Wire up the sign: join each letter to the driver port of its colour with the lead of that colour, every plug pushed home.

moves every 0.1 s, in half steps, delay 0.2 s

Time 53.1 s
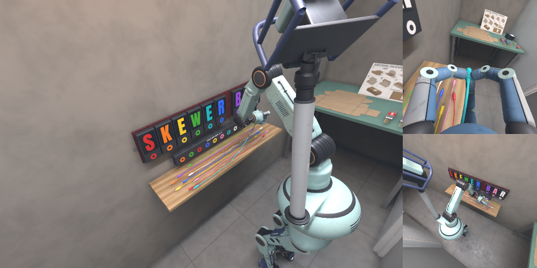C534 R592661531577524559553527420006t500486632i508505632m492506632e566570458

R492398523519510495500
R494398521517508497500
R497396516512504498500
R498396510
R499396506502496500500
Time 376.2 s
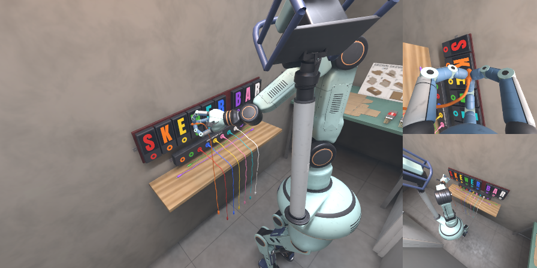C534 R479604423409526533510436577006t500487632i508505632m491505632e610542412

R486558522497514495500i474484469m528483464
R481582527495518495500t499524477
R479594531497520495500t499524477
R478600535497522495500
R478600535498522498500
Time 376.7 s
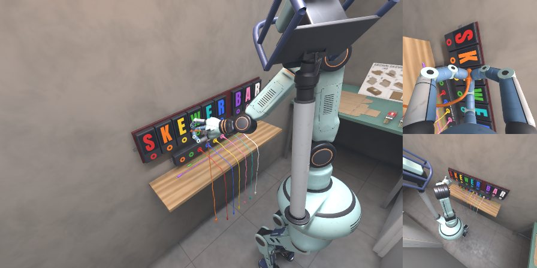C534 R476619429414529542517439577006t500487632i508505632m491505632e598542412

R478598535500522500500
R478602535500522500500
R478600535500520502500
R478602535501520504500
R478600535503518507500
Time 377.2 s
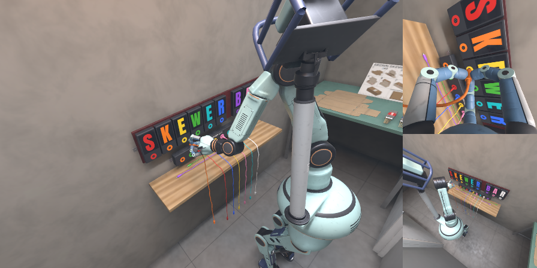C534 R471644438424531557530439573006t500487632i509504632m491505632e565550411

R478602535502516511500
R478600535504516513500
R478602535506516515500
R478602535505514519500
R478600537505514521500
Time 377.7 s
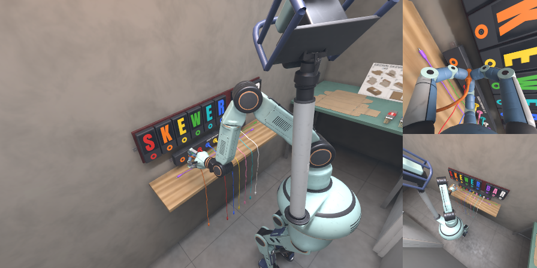C534 R465674449433523571548441565006t500487632i509504632m491505632e534573412

R478590537504512523500
R476566536503508519500
R474542536502504512500
R477520531
R482506521502500502500
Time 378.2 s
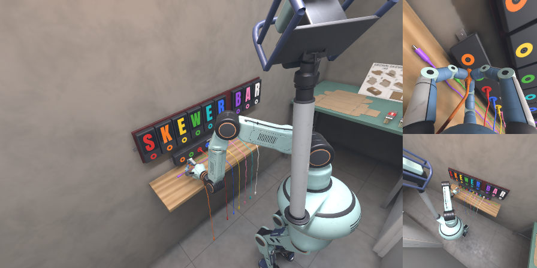C534 R458697459438508578565449556006t500487632i509504632m491505632e516605415

Ri473485470m528482463
hold
hold
hold
R500500502
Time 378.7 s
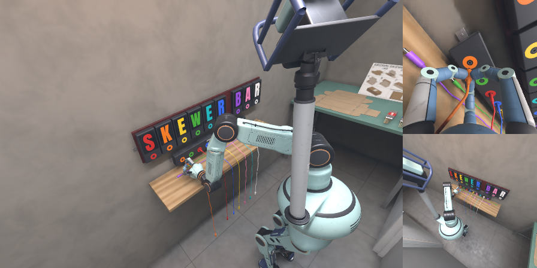C534 R455698463439506579566450556006t500487632i509504632m491505632e515610418

hold
R500500500
hold
hold
hold
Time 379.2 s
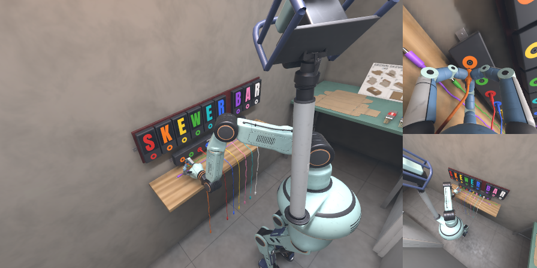C534 R455698463439506579566450556006t500487632i509504632m491505632e515610418

hold
hold
hold
hold
hold
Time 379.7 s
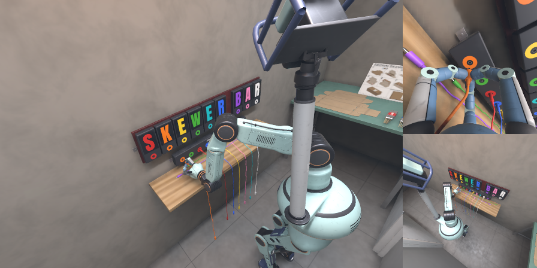C534 R455698463439506579566450556006t500487632i509504632m491505632e515610418

hold
hold
hold
hold
hold
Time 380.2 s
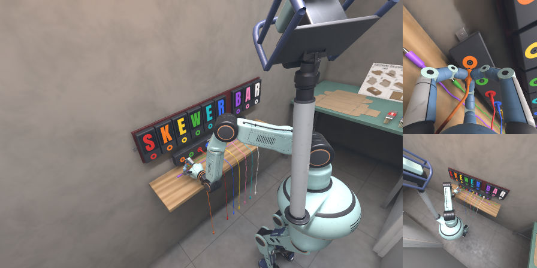C534 R455698463439506579566450556006t500487632i508505632m491505632e515610418

hold
hold
hold
hold
hold
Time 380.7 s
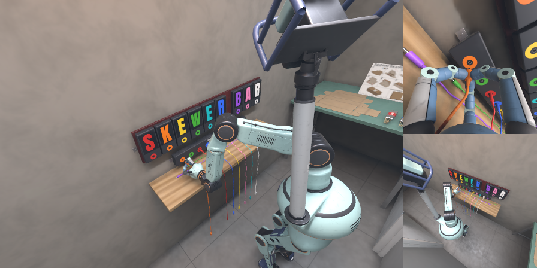C534 R455698463439506579566450556006t500487632i508505632m491505632e515610418

hold
hold
hold
hold
Rt499524476i474485471m529483462
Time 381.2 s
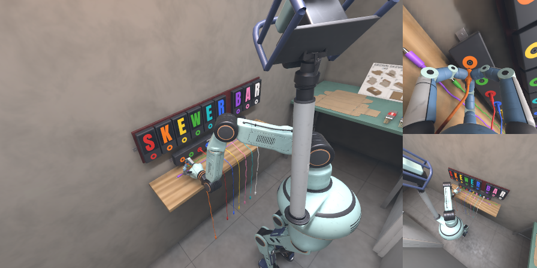C534 R455698463439506579566450556006t500487632i508505632m491505632e515610418

hold
R497500504
R492500511500502500500
R487500518
R480500523502502500500
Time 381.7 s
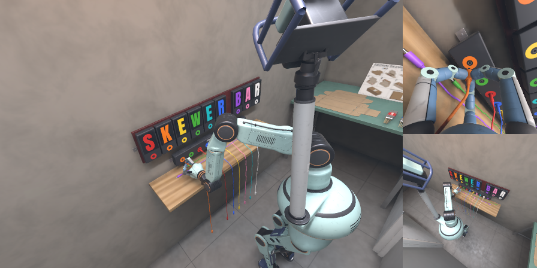C534 R455698464439506579566450556006t500487632i509505632m491506632e515610419

R480500523502502500500
R483500519
R485500520
R485500520t499523477m529482462
R487500516
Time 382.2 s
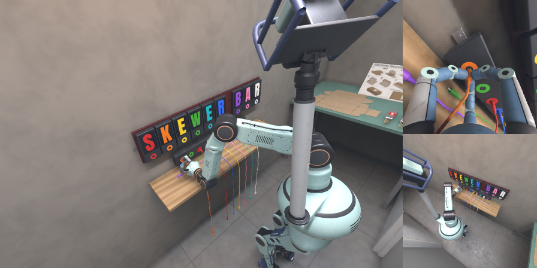C534 R450698469440505580568450554006t500487631i509505632m491506632e515612421

R487500516t500522480i472484465m529483465
R485500518
hold
hold
hold
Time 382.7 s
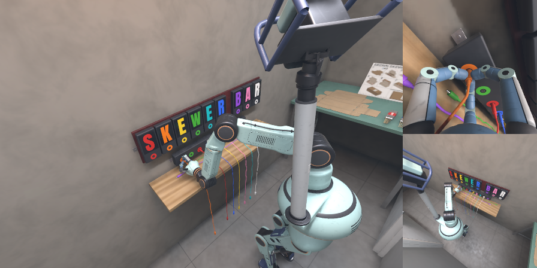C534 R450698470440505580567449554007t500487631i509505632m491506632e515612422

hold
hold
hold
hold
hold
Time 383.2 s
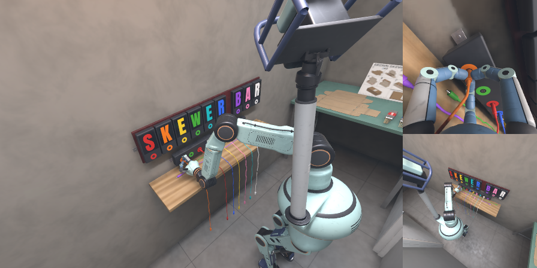C534 R450698470440506580567449554007t500487631i509505632m491506631e515612422

hold
hold
hold
hold
hold
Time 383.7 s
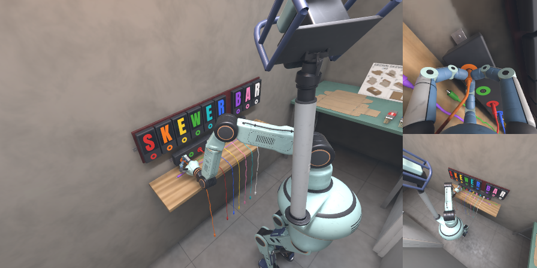C534 R450698470440506580567449554007t500487631i509505632m491506631e515612422

hold
hold
hold
hold
hold
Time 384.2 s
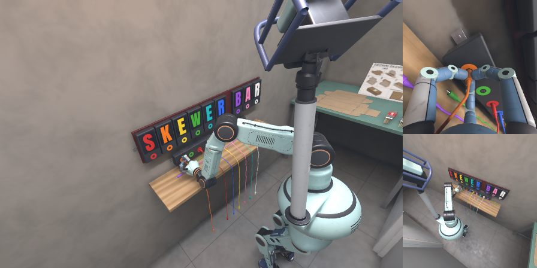C534 R450698470440506580567449554007t500487631i509505632m491506631e515612422

hold
hold
R495500507
R500500500
R500500498
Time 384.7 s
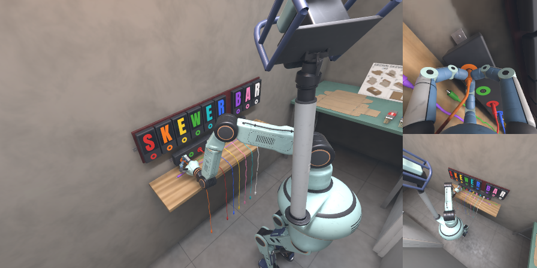C534 R450698470440506580567449554007t500487631i509505632m491506632e515612422

hold
R500500500
hold
hold
hold
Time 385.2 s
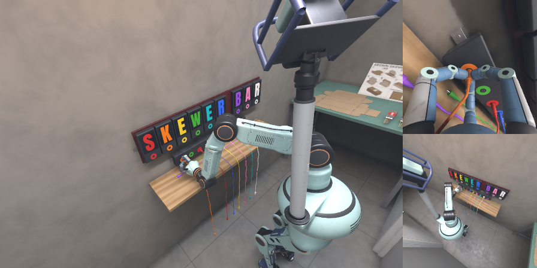C534 R450698470440505580567450554006t500487631i509505632m491506632e515612422

R500500498
hold
hold
hold
hold
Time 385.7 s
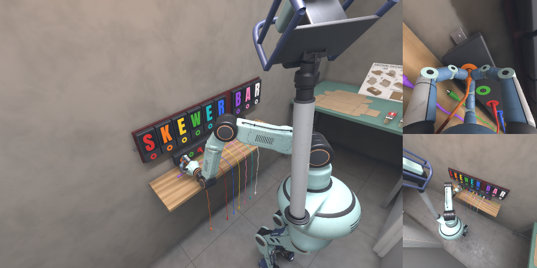C534 R450698470440505580568450554006t500487631i509505632m491506632e515612422

hold
hold
hold
hold
R501500496
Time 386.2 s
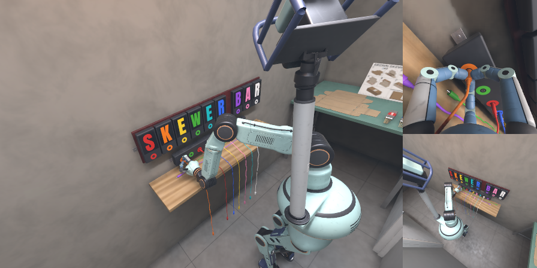C534 R450698470440505580568450554006t500487631i509505632m491506632e515612422

hold
hold
hold
hold
hold
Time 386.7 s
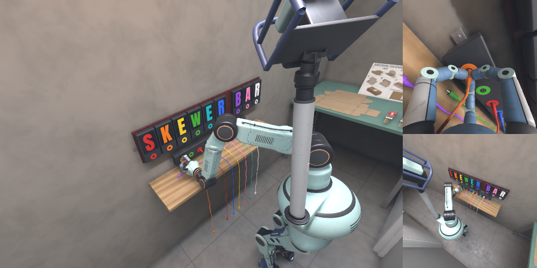C534 R450698470440505580568450554006t500487631i509505632m491506632e515612422

hold
hold
hold
hold
hold
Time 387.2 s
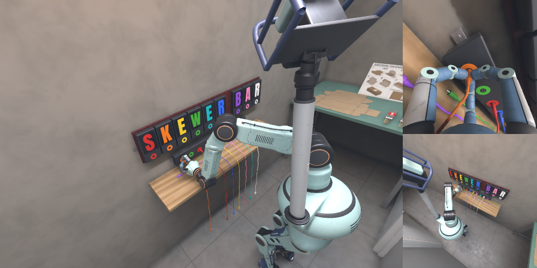C534 R450698470440505580568450554006t500487631i509505632m491506632e515612422

hold
hold
hold
hold
hold
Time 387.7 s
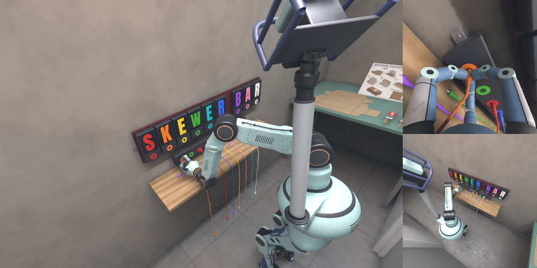C534 R450698470440505580568450554006t500487631i509505632m491506632e515612422

hold
hold
hold
hold
hold
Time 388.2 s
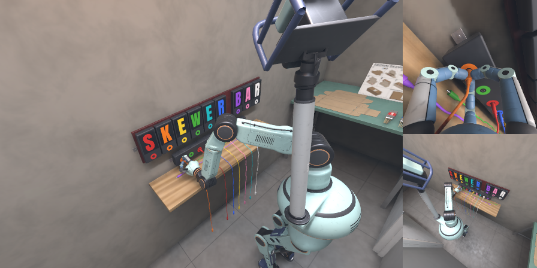C534 R450698470440505580568450554006t500487631i509505632m491506632e515612422

hold
hold
hold
hold
hold
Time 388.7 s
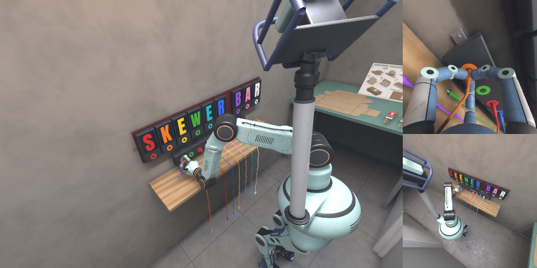C534 R450698470440505580568450554006t500487631i509505632m491506632e515612422

hold
hold
hold
hold
hold
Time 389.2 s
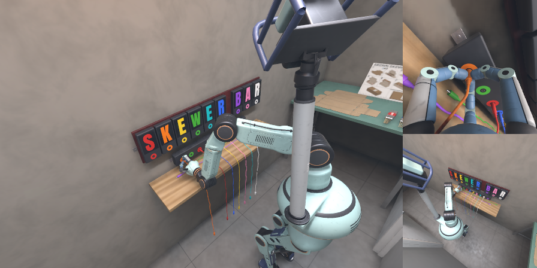C534 R450698470440505580568450554006t500487631i509505632m491506632e515612422

hold
hold
hold
hold
hold
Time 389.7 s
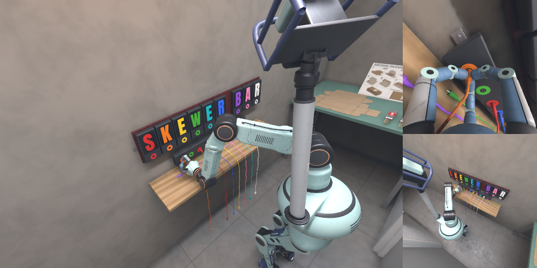C534 R450698470440505580568450554006t500487631i509505632m491506632e515612422

hold
hold
hold
hold
hold
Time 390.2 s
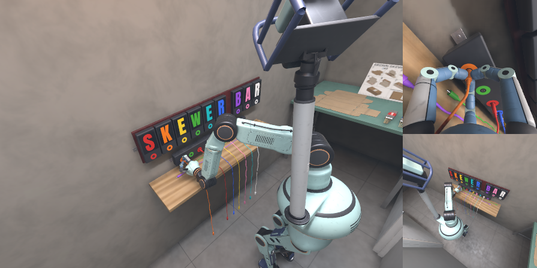C534 R450698470440505580568450554006t500487631i509505632m491506632e515612422

hold
hold
hold
hold
hold
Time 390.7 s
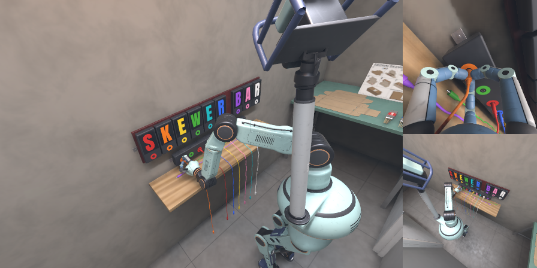C534 R450698470440505580568450554006t500487631i509505632m491506632e515612422

hold
hold
hold
hold
hold
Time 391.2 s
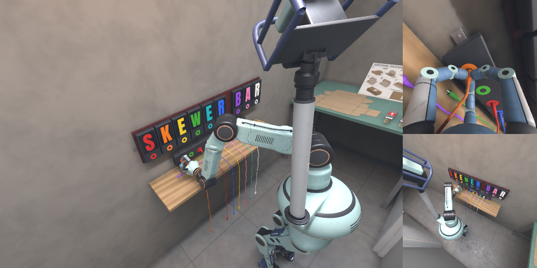C534 R450698470440505580568450554006t500487631i509505632m491506632e515612422

hold
hold
hold
hold
hold
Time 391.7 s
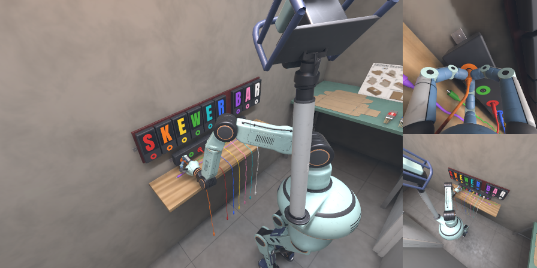C534 R450698470440505580568450554006t500487631i509505632m491506632e515612422

hold
hold
hold
hold
hold
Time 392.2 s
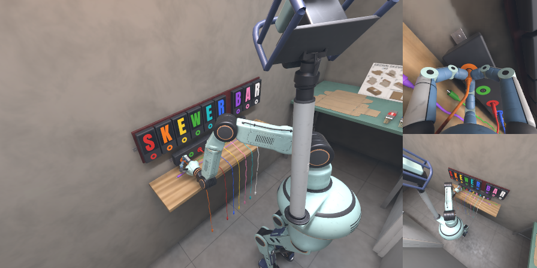C534 R450698470440505580568450554006t500487631i509505632m491506632e515612422

hold
hold
hold
hold
hold
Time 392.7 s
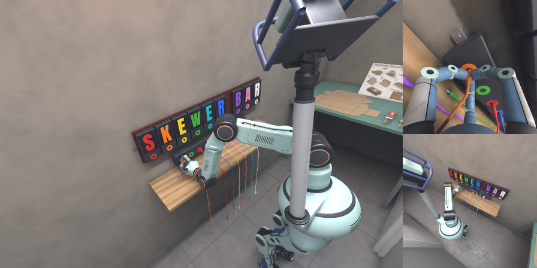C534 R450698470440505580568450554006t500487631i509505632m491506632e515612422

hold
hold
hold
hold
hold
